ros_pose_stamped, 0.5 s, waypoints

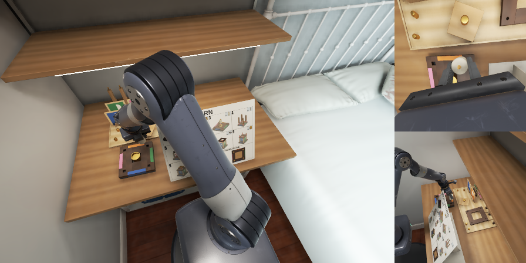R 514 269 97, 30 4 -95, 19 -98 2, 33. Base. Camera 12 134 735, 58 -17 -80, -28 -96 0
pose: {position: {x: 0.5136, y: 0.2689, z: 0.0967}, orientation: {x: -0.984, y: -0.095, z: -0.151, w: 0.005}}
gripper: {position: 0.0334}
base: {forward: 0.0000, left: 0.0000, turn_left: 0.000}

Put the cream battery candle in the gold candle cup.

pose: {position: {x: 0.4527, y: 0.3096, z: 0.0937}, orientation: {x: -0.985, y: -0.004, z: -0.170, w: 0.002}}
gripper: {position: 0.0004}
